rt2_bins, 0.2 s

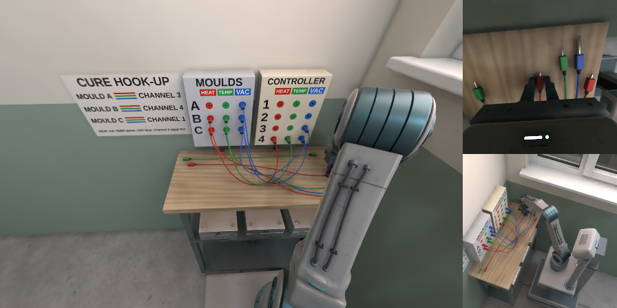R 462 -289 13, -1 -7 -100, -100 0 1, 20. Base. Camera 8 145 539, 76 -4 -65, -6 -100 0

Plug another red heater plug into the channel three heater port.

0 128 130 129 91 129 128 209 128 128 128
